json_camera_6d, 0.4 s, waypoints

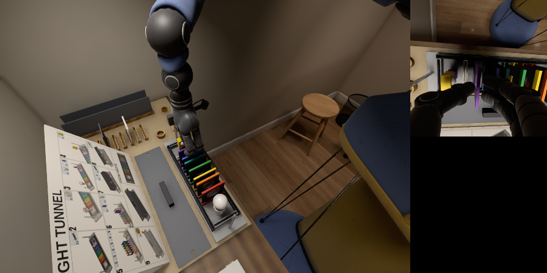R -56 31 658, 5 69 72, 50 61 -62, 11, tips 0 -18 177, 15 16 178, -15 16 177. Base. Camera 663, 1 -62 -78
{"arm": {"position": [-0.056, 0.031, 0.658], "rotation": [0.866, -0.387, 0.315, 0.497, 0.611, -0.616], "gripper": 0.011, "thumb": [0.000, -0.018, 0.177], "index": [0.015, 0.016, 0.178], "middle": [-0.015, 0.016, 0.177]}, "base": [0.000, 0.000, 0.000]}

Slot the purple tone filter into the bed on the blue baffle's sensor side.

{"arm": {"position": [-0.066, 0.011, 0.641], "rotation": [0.829, -0.437, 0.348, 0.556, 0.586, -0.590], "gripper": 0.019, "thumb": [0.000, -0.019, 0.177], "index": [0.015, 0.020, 0.178], "middle": [-0.015, 0.020, 0.178]}, "base": [0.000, 0.000, 0.000]}
